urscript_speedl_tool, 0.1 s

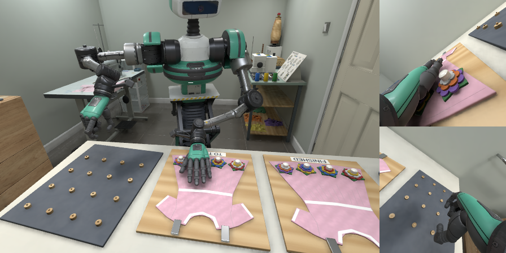R -317 322 584, 0 100 -2, -33 -2 -94, 28, tips 16 17 107, 16 77 108, 6 44 75, -10 40 66, -22 39 59. L -1 494 536, -3 88 -47, 2 47 88, 30, tips 55 -104 74, 27 -143 97, 5 -154 102, -17 -145 97, -39 -121 88. Base. Camera 1264, -1 45 89, 100 3 0

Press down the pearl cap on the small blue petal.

speedl(in_tool([0.000, 0.000, 0.000, 0.00, 0.00, 0.00]), a=5) # right
rq_move(179) # right
set_thumb([0.000, 0.000, 0.000]) # right
set_index([0.000, 0.000, 0.000]) # right
set_middle([0.000, 0.000, 0.000]) # right
set_ring([0.000, 0.000, 0.000]) # right
set_little([0.000, 0.000, 0.000]) # right
speedl(in_tool([-0.125, -0.065, -0.087, 0.00, 0.00, 0.00]), a=5) # left
rq_move(176) # left
set_thumb([0.000, 0.000, 0.000]) # left
set_index([0.000, 0.000, 0.000]) # left
set_middle([0.000, 0.000, 0.000]) # left
set_ring([0.000, 0.000, 0.000]) # left
set_little([0.000, 0.000, 0.000]) # left
set_base([0.000, 0.000, 0.00])
